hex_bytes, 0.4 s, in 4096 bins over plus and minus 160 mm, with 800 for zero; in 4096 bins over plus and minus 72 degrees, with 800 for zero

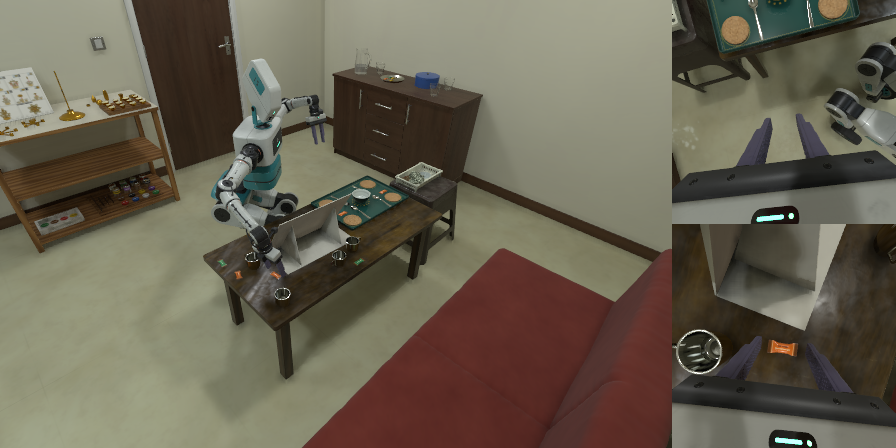R -253 1208 1283, 16 96 23, 80 0 -60, 82. L -86 1027 2300, 16 97 -21, -78 0 -62, 45. Base. Camera 1245, 1 59 81, 100 -2 0

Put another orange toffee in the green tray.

7B48078E28008008005C4800800800800800800A69800800800
